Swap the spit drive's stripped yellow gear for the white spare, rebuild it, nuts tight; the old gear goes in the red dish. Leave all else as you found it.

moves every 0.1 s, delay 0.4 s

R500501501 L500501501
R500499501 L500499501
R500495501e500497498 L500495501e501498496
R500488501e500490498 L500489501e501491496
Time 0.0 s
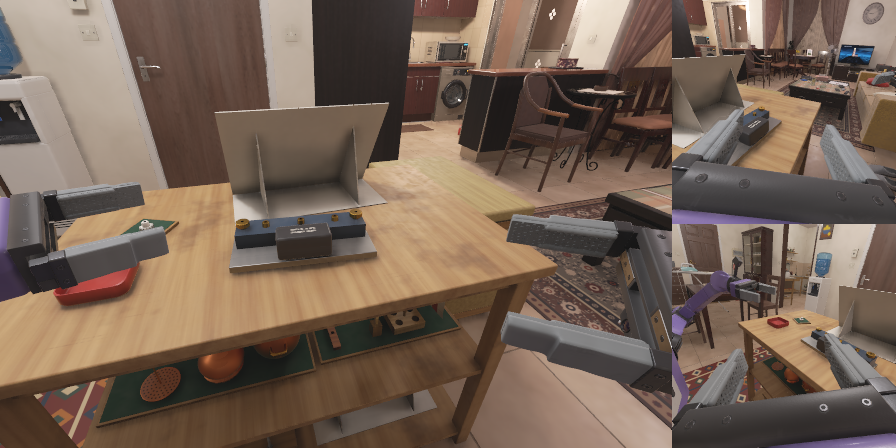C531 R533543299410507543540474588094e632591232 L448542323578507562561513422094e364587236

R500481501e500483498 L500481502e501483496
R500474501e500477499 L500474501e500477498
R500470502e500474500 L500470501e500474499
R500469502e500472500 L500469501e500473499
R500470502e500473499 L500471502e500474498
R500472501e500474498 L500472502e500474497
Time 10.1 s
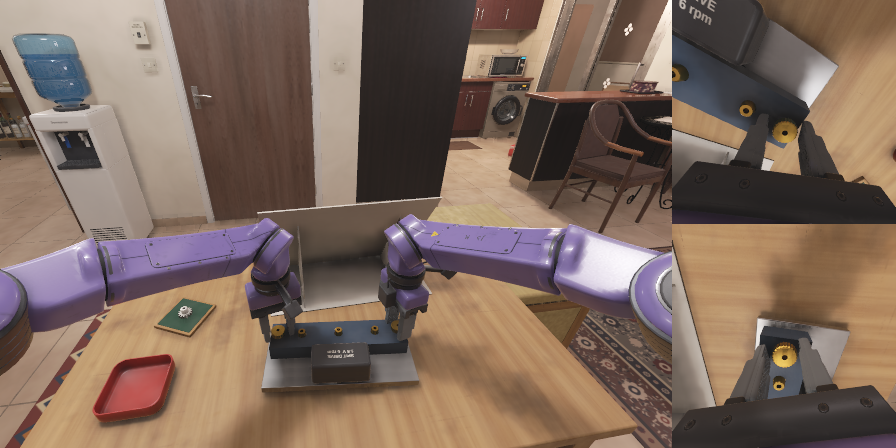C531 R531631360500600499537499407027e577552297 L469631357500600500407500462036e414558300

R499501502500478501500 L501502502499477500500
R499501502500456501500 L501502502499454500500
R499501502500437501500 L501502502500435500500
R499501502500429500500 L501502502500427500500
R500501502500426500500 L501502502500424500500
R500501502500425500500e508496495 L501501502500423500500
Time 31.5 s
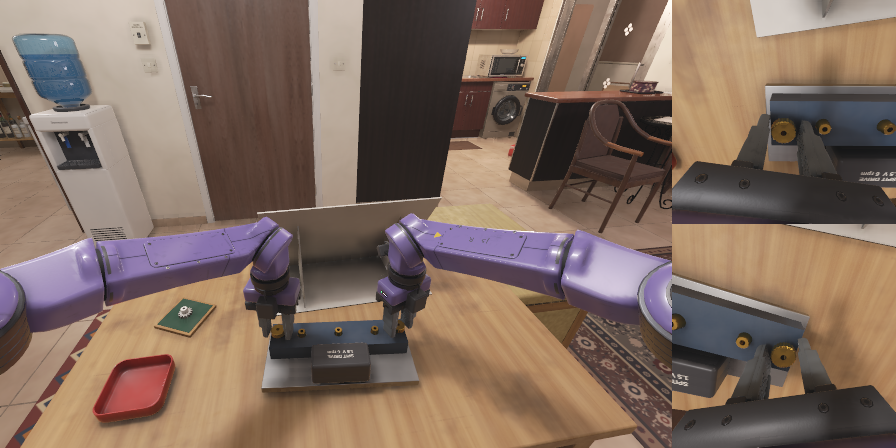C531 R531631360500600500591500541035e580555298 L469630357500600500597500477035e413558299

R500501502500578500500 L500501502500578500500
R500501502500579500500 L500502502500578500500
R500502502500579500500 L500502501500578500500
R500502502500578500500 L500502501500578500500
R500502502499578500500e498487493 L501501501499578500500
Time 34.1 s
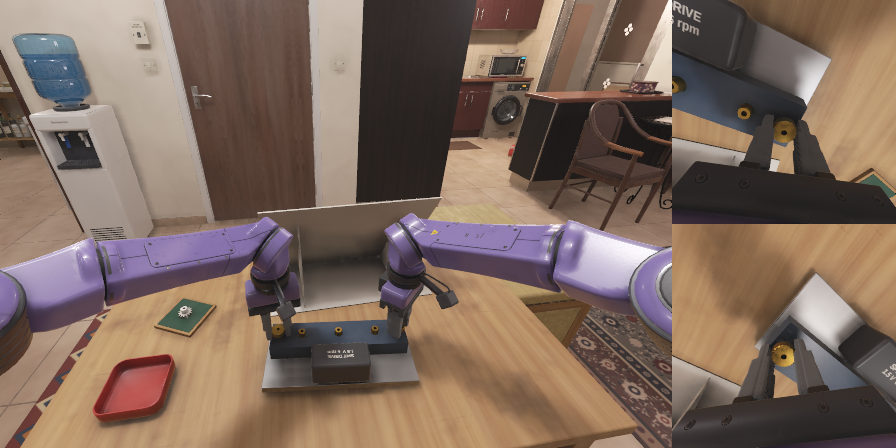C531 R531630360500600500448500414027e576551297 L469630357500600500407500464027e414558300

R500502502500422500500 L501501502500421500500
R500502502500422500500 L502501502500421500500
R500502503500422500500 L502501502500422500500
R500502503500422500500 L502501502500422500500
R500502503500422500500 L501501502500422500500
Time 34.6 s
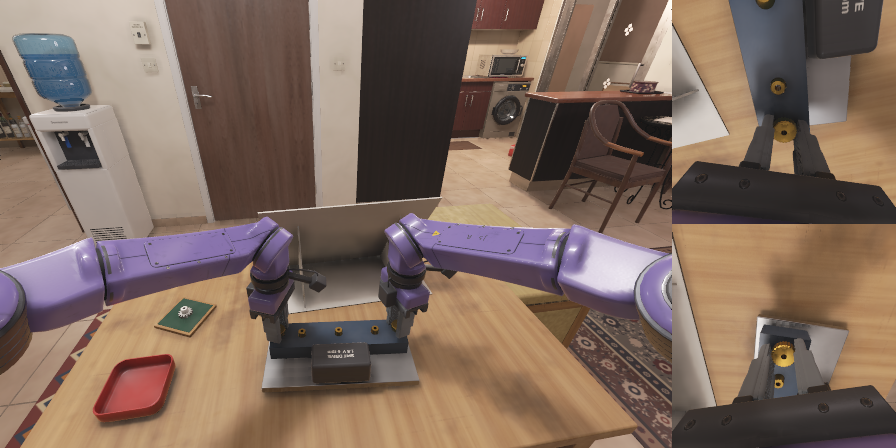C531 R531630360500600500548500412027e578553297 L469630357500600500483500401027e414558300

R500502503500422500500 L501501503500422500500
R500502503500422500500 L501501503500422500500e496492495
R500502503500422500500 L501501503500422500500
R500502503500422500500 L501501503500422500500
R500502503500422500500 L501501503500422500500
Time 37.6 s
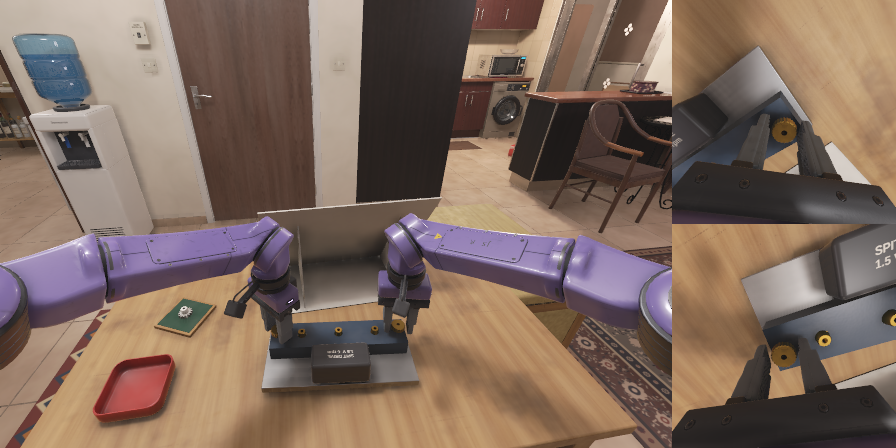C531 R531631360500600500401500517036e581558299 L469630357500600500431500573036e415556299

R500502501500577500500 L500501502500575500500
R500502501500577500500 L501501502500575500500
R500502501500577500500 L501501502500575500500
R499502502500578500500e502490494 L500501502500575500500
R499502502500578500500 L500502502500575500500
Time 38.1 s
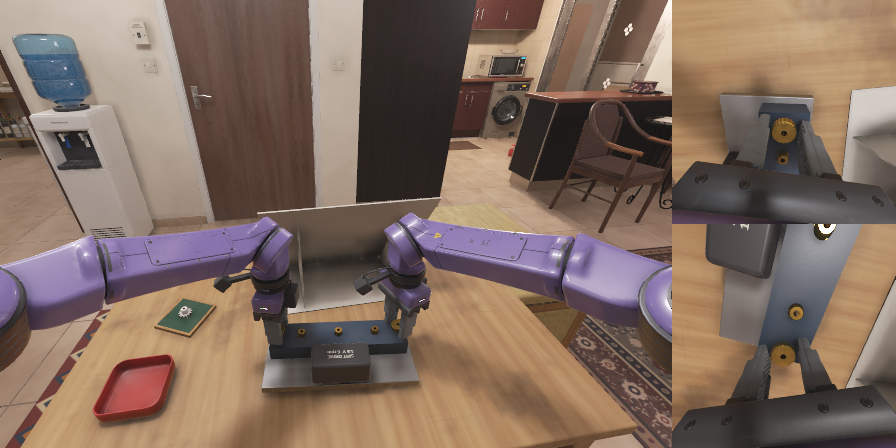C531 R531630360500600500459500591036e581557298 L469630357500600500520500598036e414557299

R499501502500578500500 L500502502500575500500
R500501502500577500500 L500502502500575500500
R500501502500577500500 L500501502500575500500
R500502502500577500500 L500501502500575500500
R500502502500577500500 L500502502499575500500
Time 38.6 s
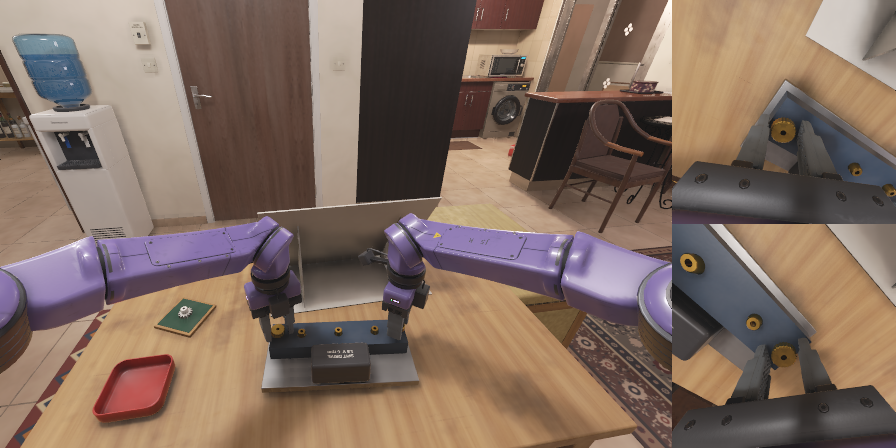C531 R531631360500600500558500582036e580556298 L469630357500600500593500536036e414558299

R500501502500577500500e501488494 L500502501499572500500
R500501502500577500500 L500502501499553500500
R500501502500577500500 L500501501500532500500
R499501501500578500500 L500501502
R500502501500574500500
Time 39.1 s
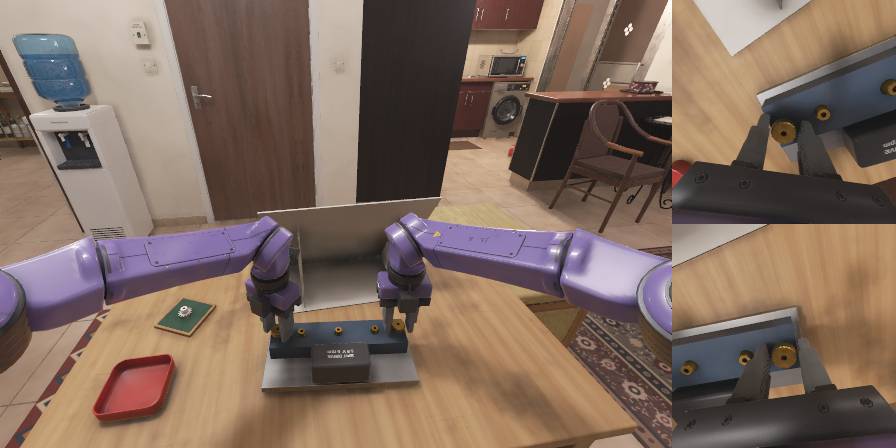C531 R531630360500600500600500493036e579555298 L469630357500600500581500441036e414558299

R500502502500555500500
hold
hold
R500501502499504500464 L500502501500499500465
hold
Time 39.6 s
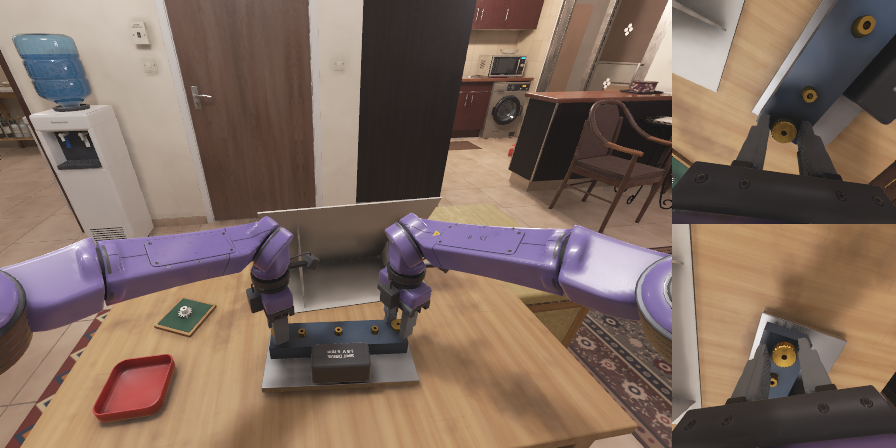C531 R531630360500600500546500411036e578553297 L469630357500600500545500411036e414558300

hold
R500501502500500500500 L500502502
R500501502500497500500 L500502502500497500500
R500501502500477500500 L500502502500478500500
R500501502500455500500 L500502502500456500500
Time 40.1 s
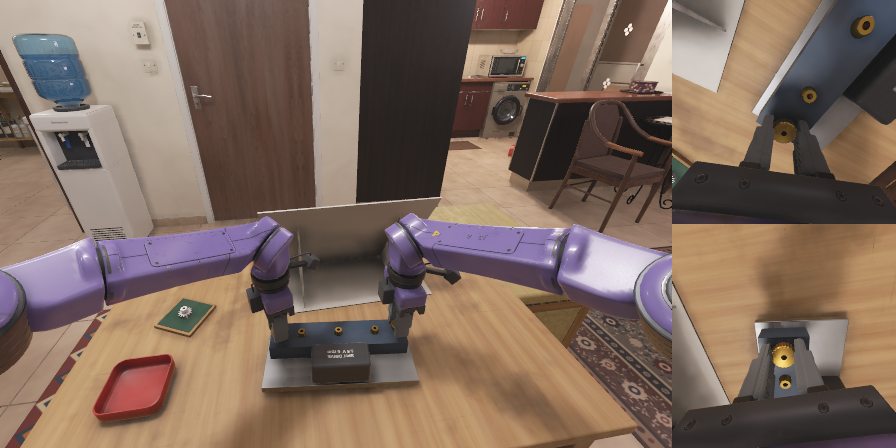C531 R531630360500600500519500402026e577552297 L469630357500600500545500411027e413558300

R500501502500437500500 L500502502500438500500
R500501502500428500500e507496496 L500502502500430500500
R500501502500424500500 L500502502500427500500
R500501502500423500500 L500502502500425500500e497491495
R500501502500423500500 L500502502500425500500
R500501502500423500500 L501502501500425500500
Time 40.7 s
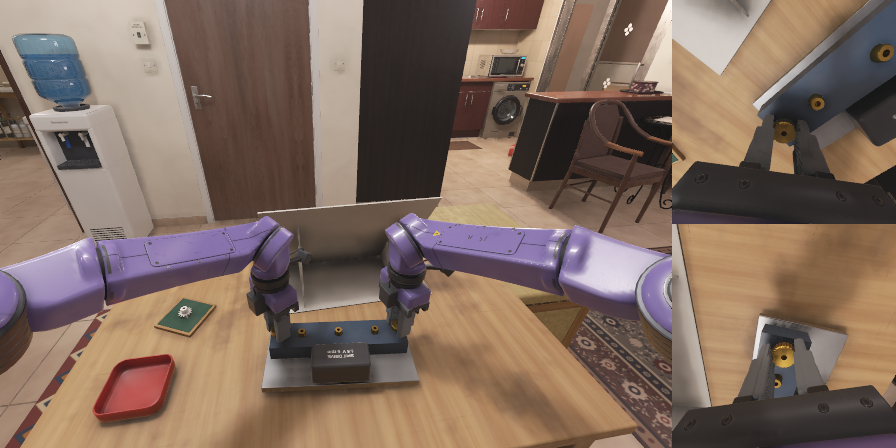C531 R531630360500600500552500415026e578553297 L469630357500600500573500431026e414558300

R500501502500423500500 L501502501500425500500
R500501502500423500500 L501502501500425500500
R500501502500423500500 L501502502500425500500
R500501502500422500500 L501502502500425500500
R500501502500422500500 L501502502500425500500
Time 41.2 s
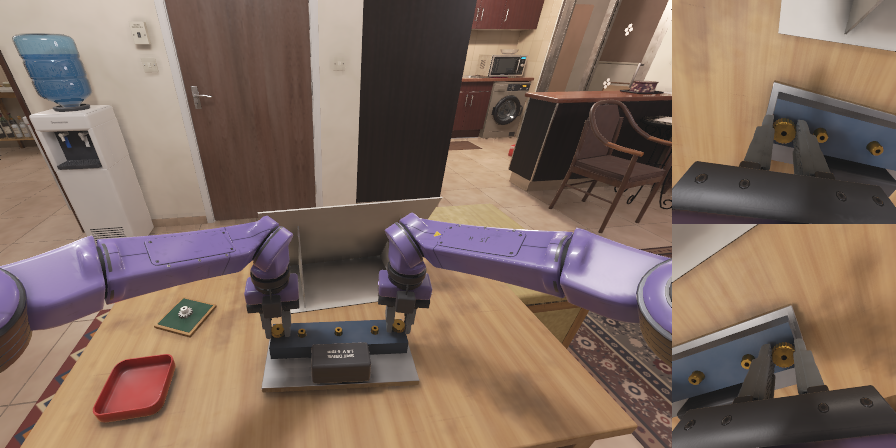C531 R531630360500600500600500499026e579554298 L469630357500600500597500523026e414557299

R500501502500422500500 L501502502500425500500
R500501502500423500500 L501502502500424500500
R500501502500423500500 L501502502500424500500
R500501502500423500500e506494495 L501502502500425500500
R500501502500423500500 L501502502500429500500
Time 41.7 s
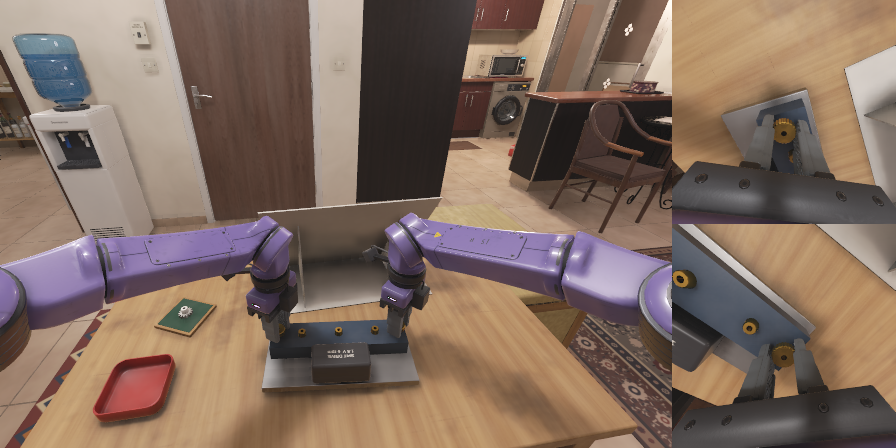C531 R531630360500600500552500585026e580556298 L469630357500600500534500594026e414557299

R500501502500423500500 L501500502500447500500
R500502502500423500500 L501499502
R500502502500422500500
R500501502500426500500
R500500502500445500500
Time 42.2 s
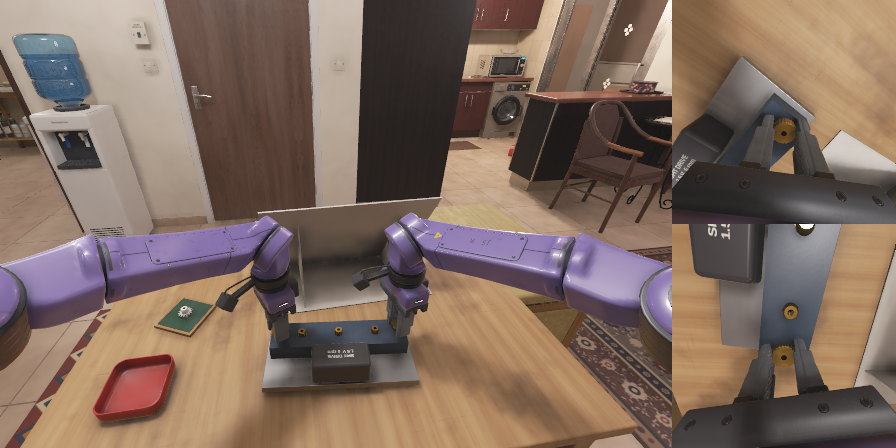C531 R531630360500600500454500589026e581557298 L469630357500600500439500579026e415557299

R500499502
hold
hold
hold
R500501502
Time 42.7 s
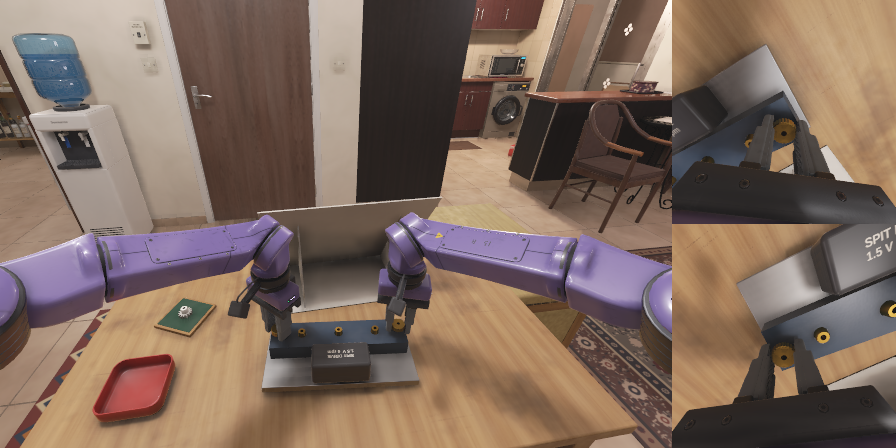C531 R531630360500600500401500511026e582558298 L469629357500600500420500560026e415556299

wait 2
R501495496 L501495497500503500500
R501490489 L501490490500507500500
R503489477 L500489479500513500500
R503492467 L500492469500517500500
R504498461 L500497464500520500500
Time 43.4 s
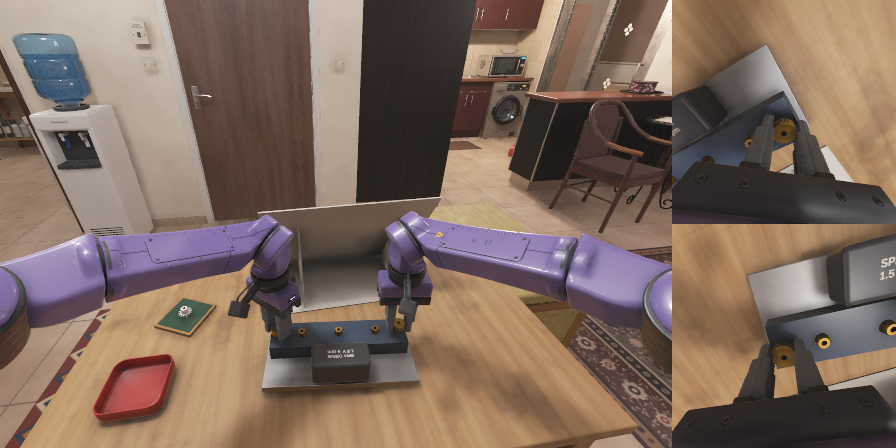C531 R531629360500600500400500499026e582557298 L469629357500600500420500560026e415556299

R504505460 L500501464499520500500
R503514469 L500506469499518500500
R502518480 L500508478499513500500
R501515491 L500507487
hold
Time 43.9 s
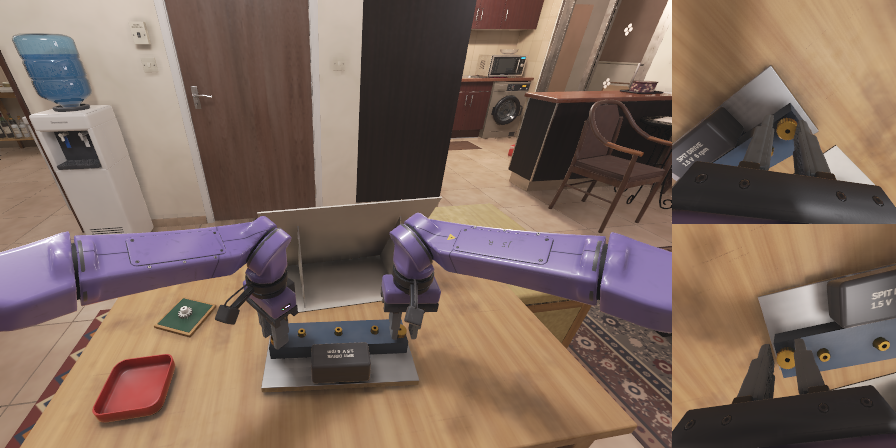C531 R532626351500600501400500499019e588553294 L469626349500600501430499572027e410553296

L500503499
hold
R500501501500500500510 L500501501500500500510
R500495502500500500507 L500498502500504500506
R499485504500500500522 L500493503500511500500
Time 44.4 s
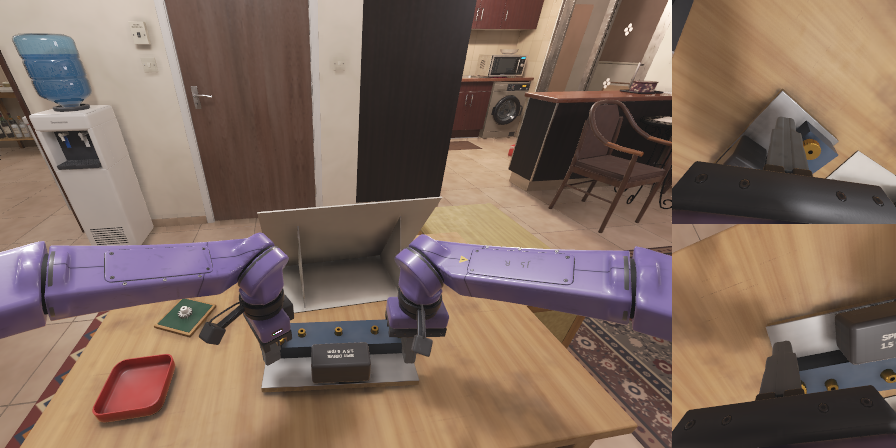C531 R533630342500600500400500499000e593554291 L469628340500600500443500582000e405552293

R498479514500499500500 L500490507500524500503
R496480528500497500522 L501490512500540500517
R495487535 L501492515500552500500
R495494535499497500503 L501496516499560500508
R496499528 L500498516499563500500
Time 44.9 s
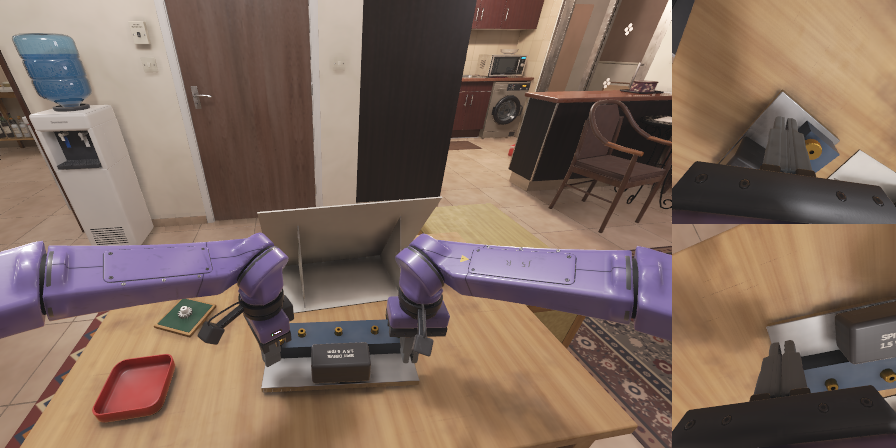C531 R533629342500600501400500499019e593553291 L469627339500600500446500584002e405552292

R497500519 L500499515500564500509
R498501512 L501500516500564500500
L501501516500564500506
L501501517500562500500
R500501503 L501501518500558500500
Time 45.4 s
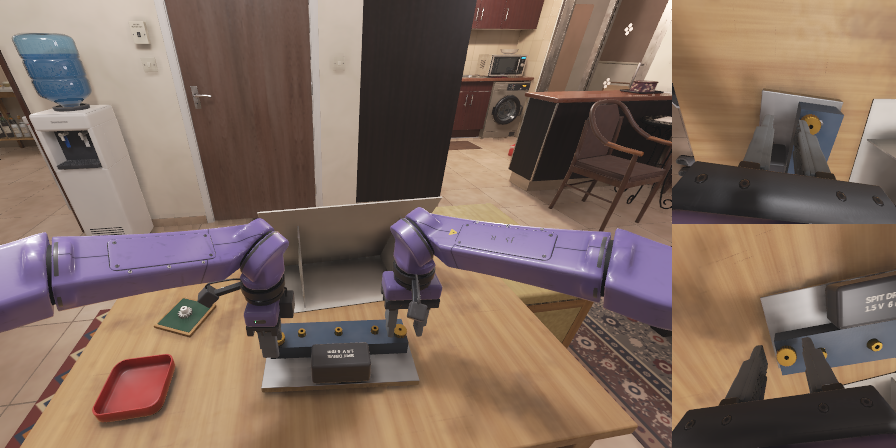C531 R531623352500600500400500496044e586553294 L469623344500600500508500600027e407552293

L501501515500548500500
L500501512500536500500
L500501508500522500500
L500501505500512500503
hold
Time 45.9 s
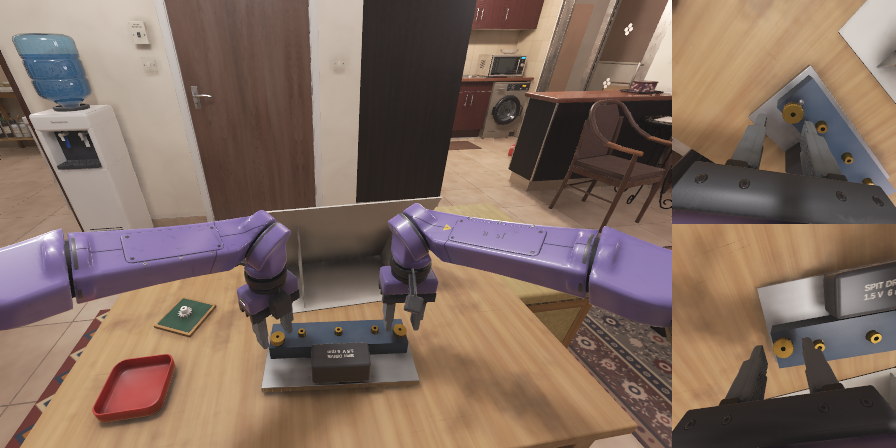C531 R531623355500600500400500496044e584554295 L469623350500600500579500561042e410553296

hold
hold
hold
hold
hold
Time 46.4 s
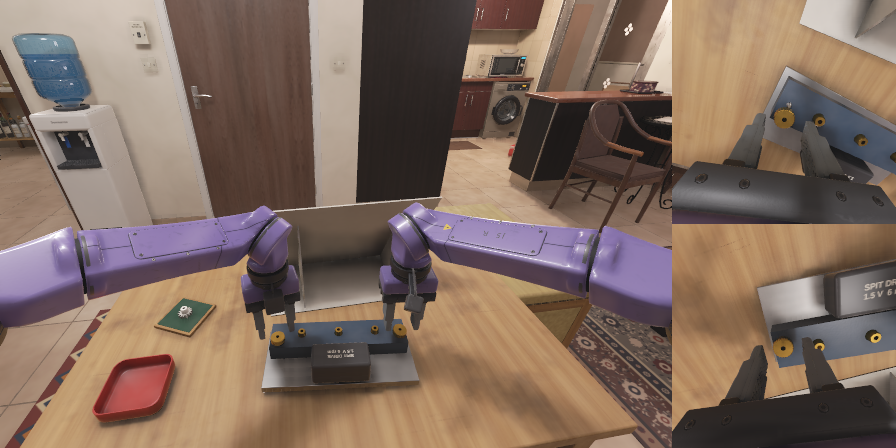C531 R531623355500600500400500496044e584554295 L469623352500600500595500532045e412554297

R500502504504500500496 L500509502500500500492
R500503505508499501493 L500516503
R500504506509499501500 L500522503
R500505505508500501500 L500521502
R501509505505500501500 L500518502
R501514504 L500513502
R500518503
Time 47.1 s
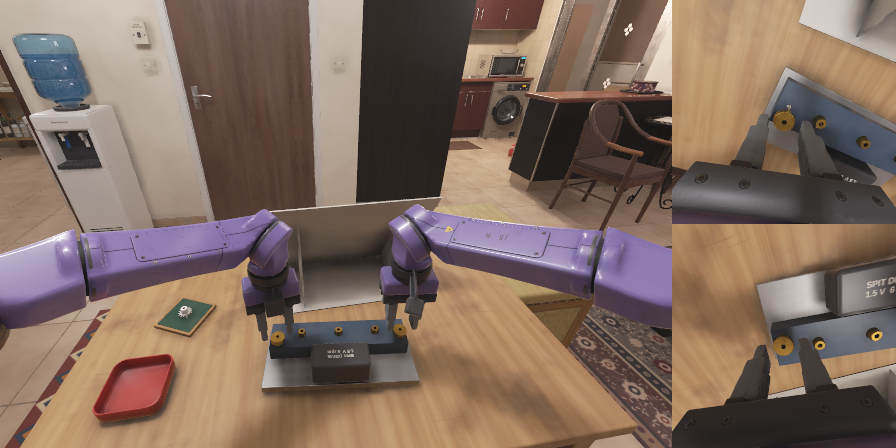C531 R531623356499600505400500495037e585554295 L469625353500600500595500532037e412554297

R500518502
R500515502
R500512501 L500502501
hold
hold
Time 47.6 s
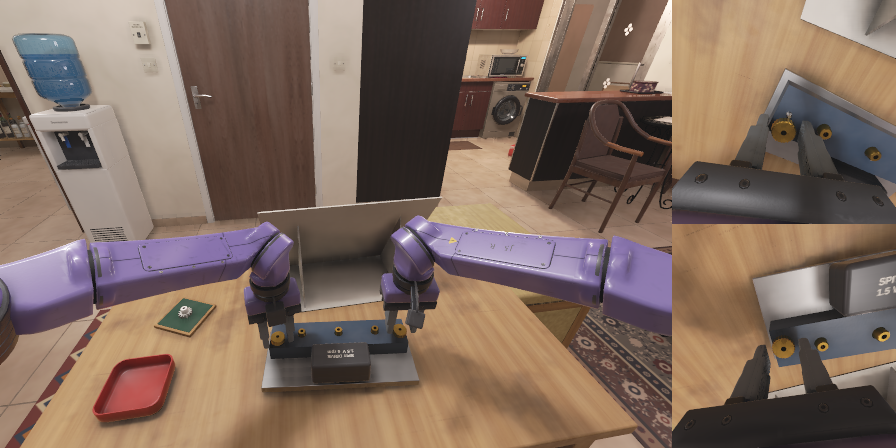C531 R531627357498599510400499495037e588555294 L469631353500600500595500532037e412557298

hold
R500502502500500500463 L500501502500500499463
hold
hold
hold
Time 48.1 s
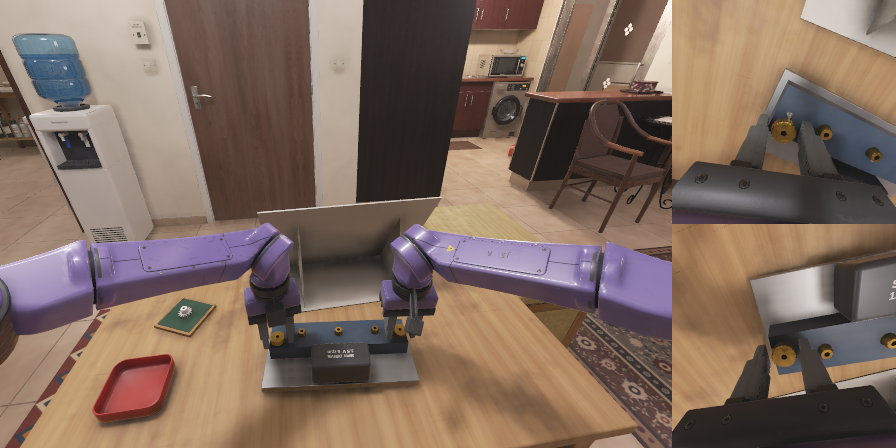C531 R531631357498599510400499495037e588556295 L469631353500600500595500532037e412557298

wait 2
R500494498 L500494500
R501487493498500500500 L500487497
R502485482496500499500 L500484486
R503489471494500499500 L499487475
R503496465493500498500 L499494467
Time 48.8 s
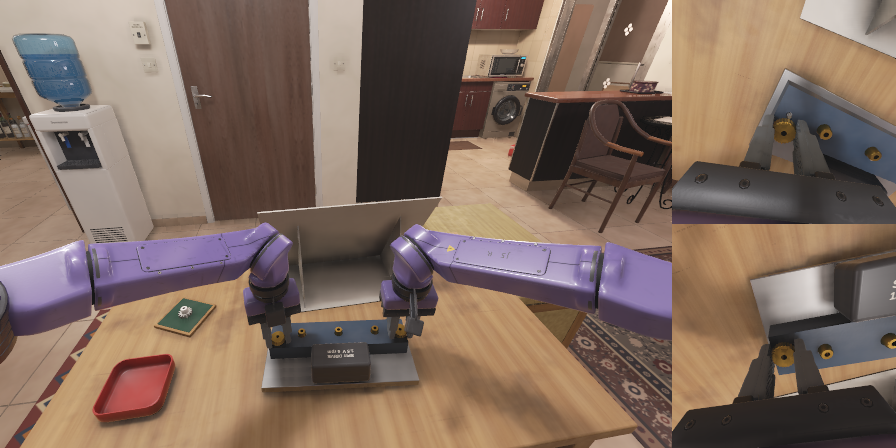C531 R531631357498599510400499495026e588556295 L469631353501600500595499532026e411557298

R503504464493500498500 L498502465
R503512473494500499500 L499512473
R502520483495500499500 L499521483
R501525493 L500526492
R500528498 L500528498
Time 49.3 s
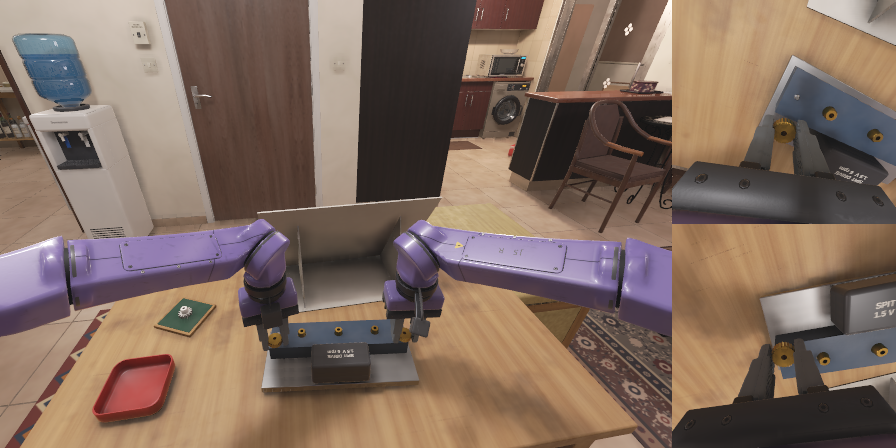C531 R532626349499600506400499495026e591553292 L469626347501600500595499532026e407554295

R500526501 L500526500
R500523501 L500522501
R500517501 L500517501
R500512501 L500512501
R500508501 L500508501
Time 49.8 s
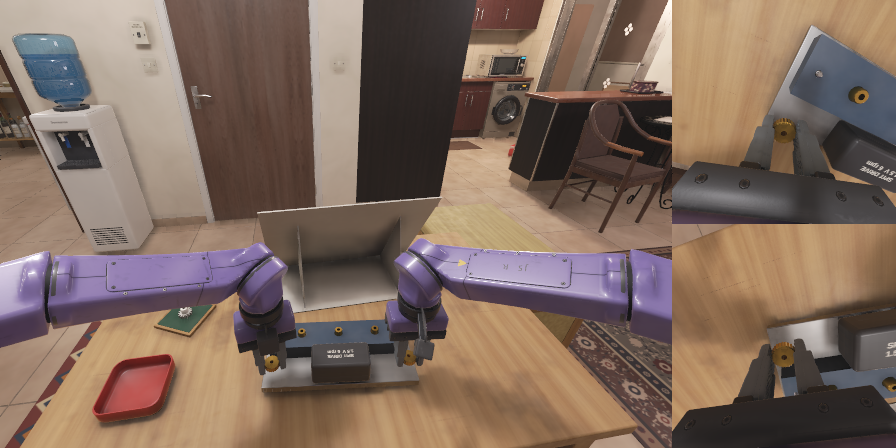C531 R533633342501600500400501495026e593555292 L469632339501600500595500532026e404556294

hold
hold
hold
hold
R500503501500500500511 L500501502500500500511
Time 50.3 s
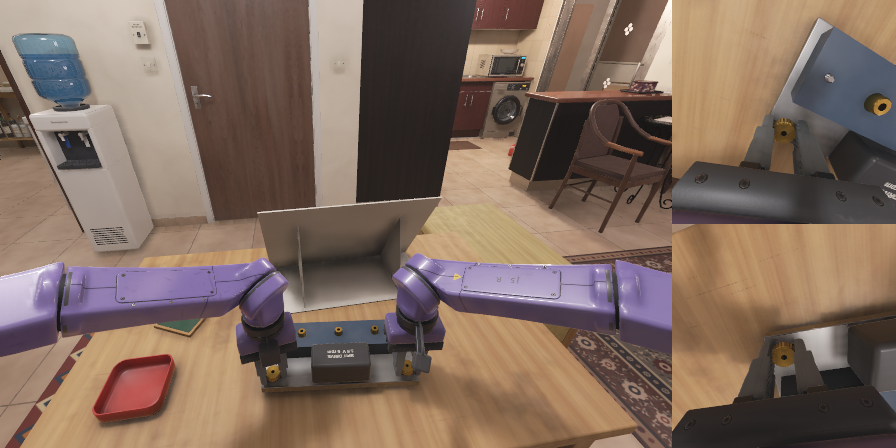C531 R533639342501600500400501495026e593557293 L468639339501600500595499532026e404558295

hold
hold
hold
hold
hold
R499495502 L501496501
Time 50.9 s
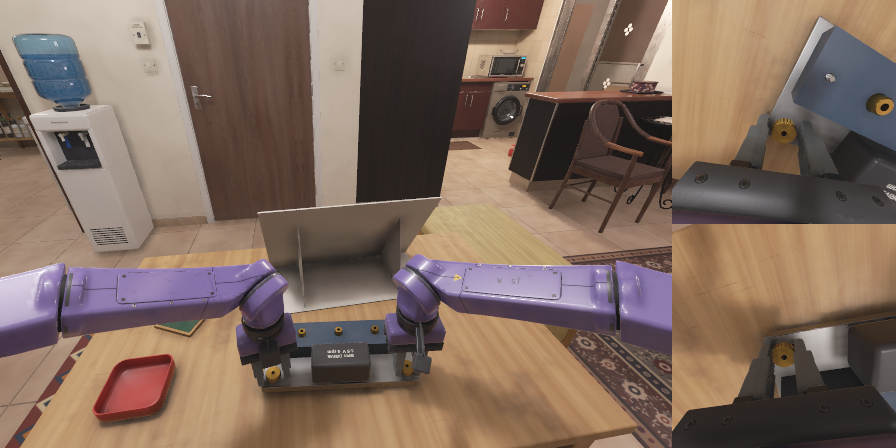C531 R533639342500600501400500495026e593558293 L468639339501600500595499532037e404558295

R499485502 L501485501
R499472502500501500500 L500472501500498500500
R499461501500503500500 L499461501500496500500
R496461505499511500507 L494460502500487500500
R490469513499525500500 L485468503499474500500
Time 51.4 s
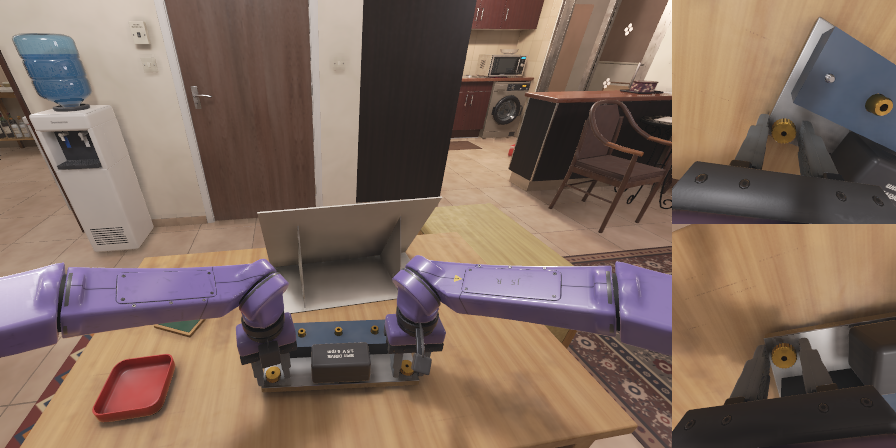C531 R533639342500600500400500495037e593558293 L468639339501600500595499532037e404558295

R485482519499539500508 L478479504499459500500
R483491521500550500500 L474488505499448500500
R483497521500557500509 L474493505499442500500
R484500520500560500500 L473496504499439500500
R483501522500561500508e480497506 L474497504500441501500
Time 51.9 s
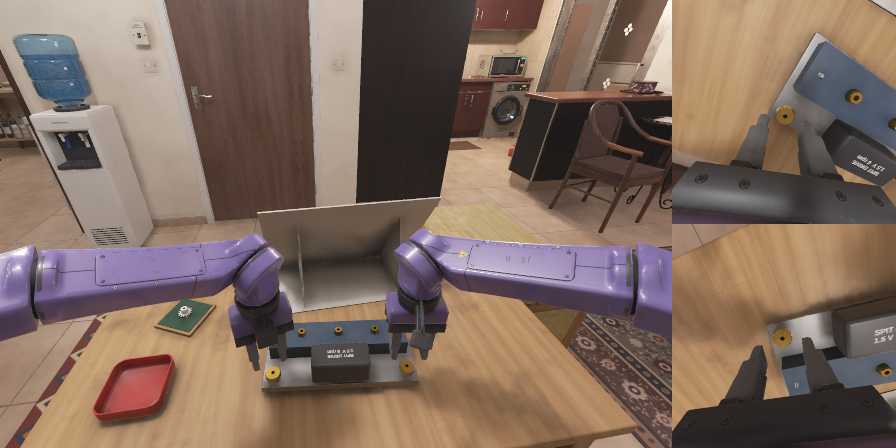C531 R532627343500600500400500505044e592552291 L467626339501600501591499542037e402553292

R481502524501561500500e477497507 L474498504500446501500e483495483
R480503525501558500505 L478499504500456500500e486494484
R482503523501552500500 L483499503500468500500e489495487
R485502519501541500500 L490500503499480500500
R490502514500530500500
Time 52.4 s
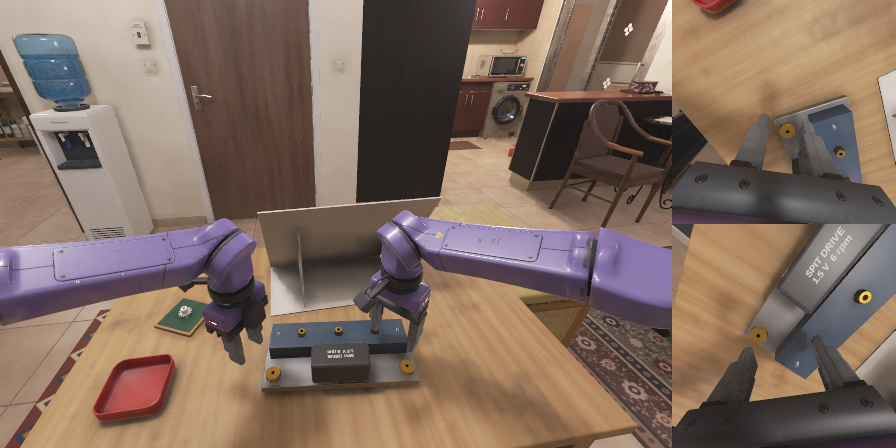C531 R525624350500600499429501570069e583553296 L457622340501600500539499592037e396552287

R493502510500519501500 L498501502
hold
R498501504500504500503
R499501502500501500500
hold
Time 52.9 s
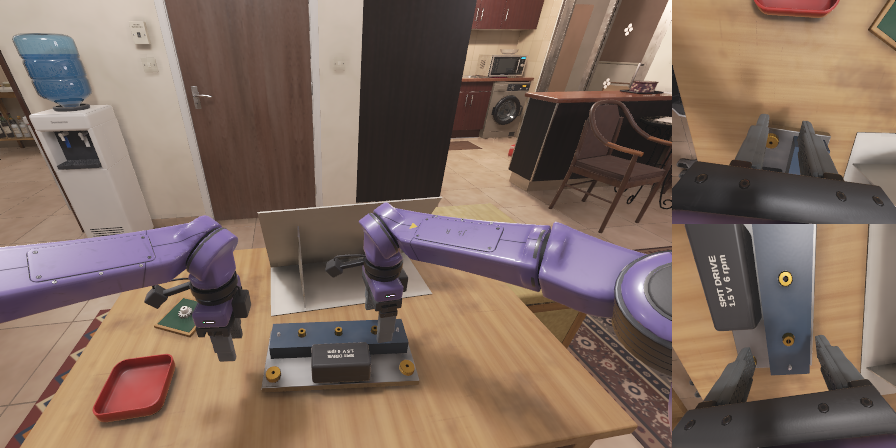C531 R519624358501600500486500599074e573554299 L451621341500600500496500600037e394551284

hold
hold
hold
R500510502
R500518502
R501525502
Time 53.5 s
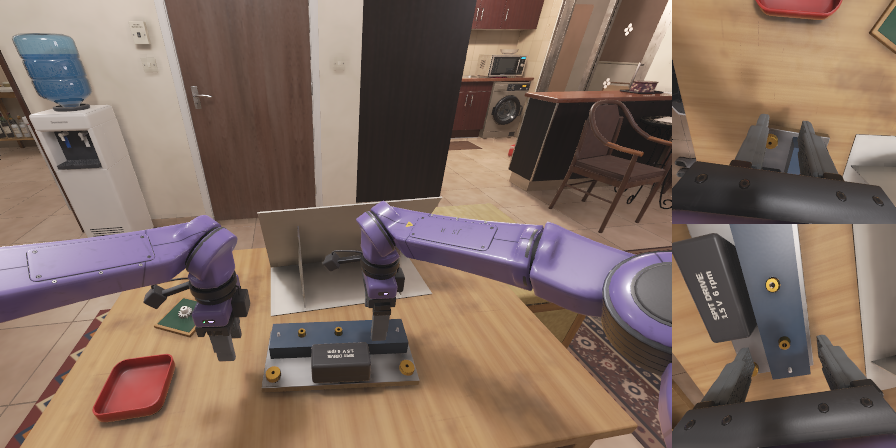C531 R518624359500600500495500600077e572555300 L451621341500600500495500600037e394551284

R501527503
R500525502
R500522502
R500517502
R500512502
R500508502
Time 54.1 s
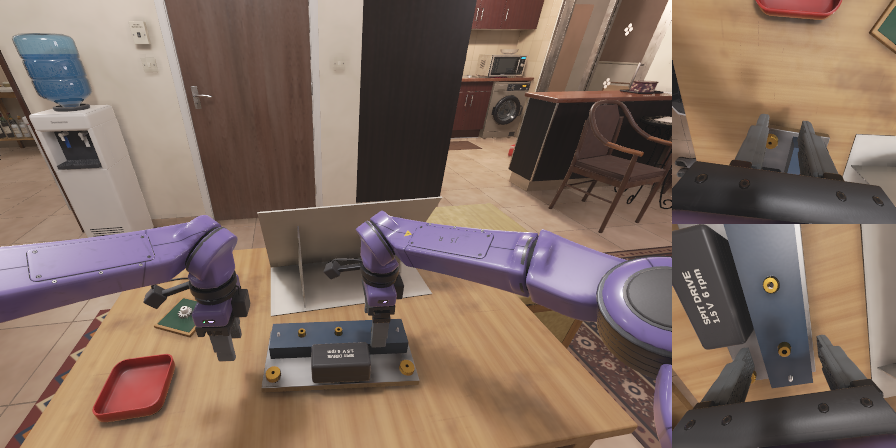C531 R518630359500600500495500600077e572558301 L451621341500600500495500600037e394551284

hold
hold
R500502502500500500460
R500502502500500500460
R500501502500500500460
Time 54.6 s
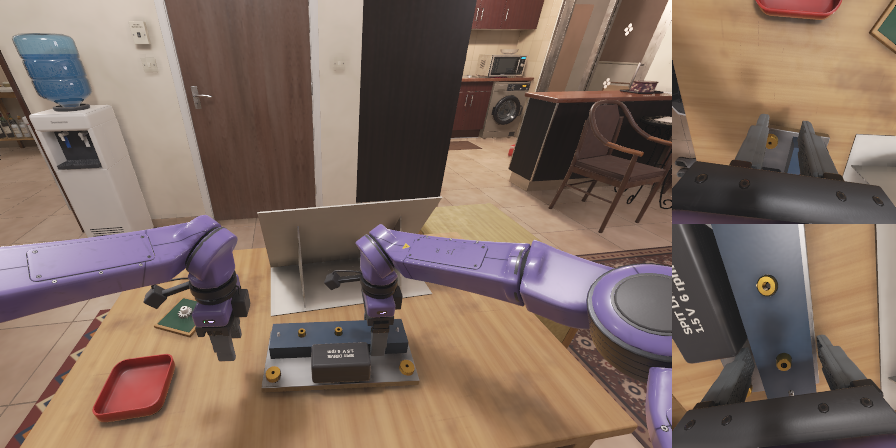C531 R518636359500600500495500600077e573560302 L451621341500600500495500600037e394551284

R500501502500500500490
R500501502500500500490
R500501502500500500490
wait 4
R499498502
R499495502
R499491502
R499489501
R499484501
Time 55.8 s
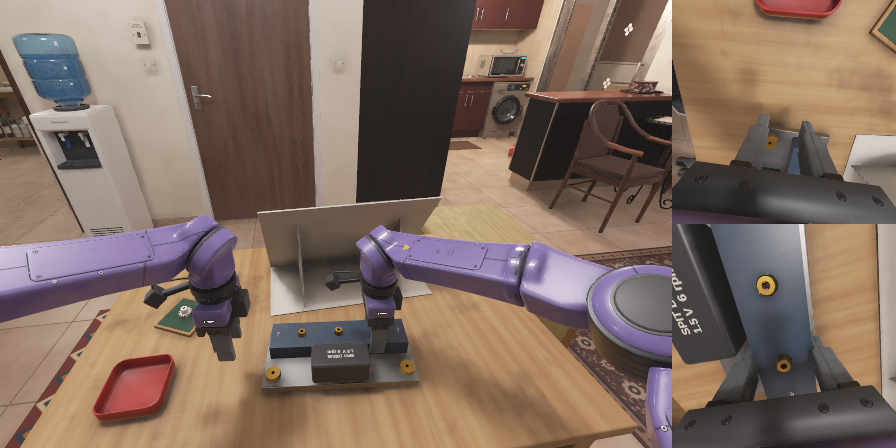C531 R519636359500600500495500600062e573561302 L451621341500600500495500600037e394551284

R500479501
R500474502
R500472502
R499476502500500501500
R499481502
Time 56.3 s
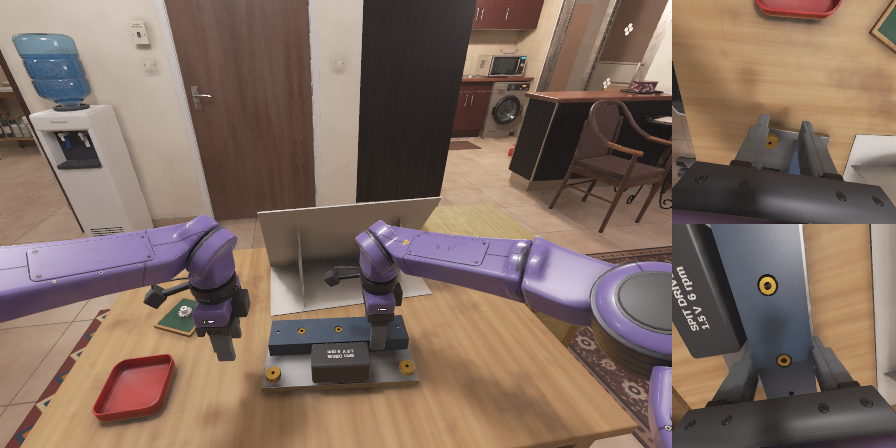C531 R518633359501600500495500600062e572559301 L451621341500600500495500600037e394551284

hold
R500495502
hold
hold
hold
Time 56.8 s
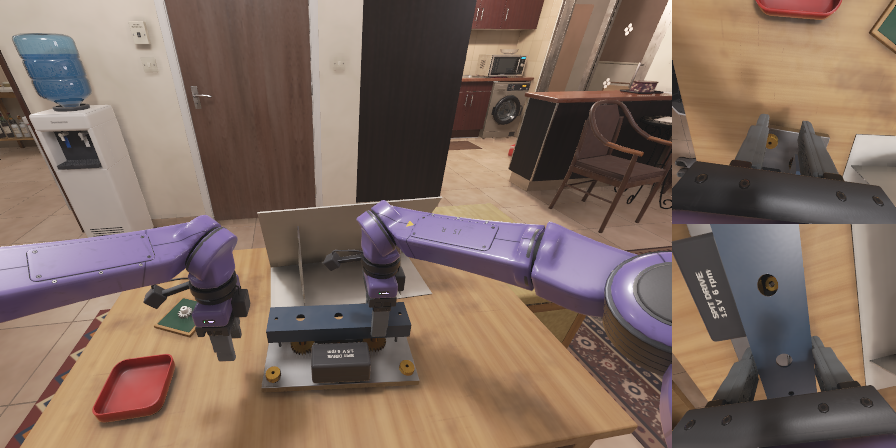C531 R518623359500600500495500600062e572555300 L451621341500600500495500600037e394551284

R509499506500504501500 L510502505
R520498512500507501500 L521502509
R537496521500513501500 L538503515
R550495527499517501500 L552504520
R559494532499520501500 L562505523
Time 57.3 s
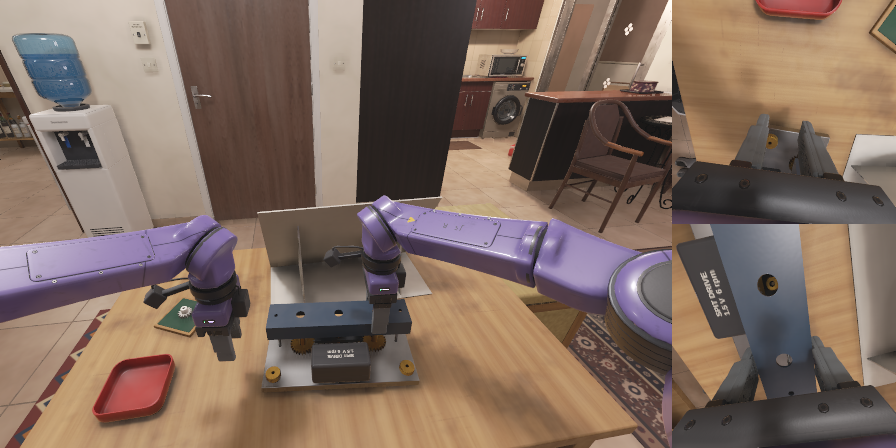C531 R519622359500600500495500600062e572554299 L451621341500600500495500600037e394551284

R563493534500521501500 L567506525
R562493533500520500500 L569506525
R557494531500519500500 L568506525
R546495525500515500500 L566505524
R533497520500511500500 L560505522
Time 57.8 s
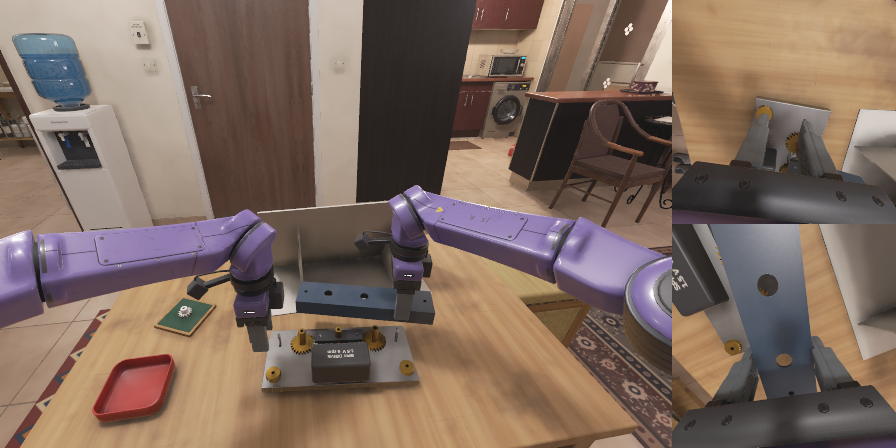C531 R534620367500600500514500599062e577555299 L467622347500600499495501600037e405551292

R521498514500507500500 L548504518
R513499509500504500500 L535503513
L522503510
L513502507
L507502505501500500500
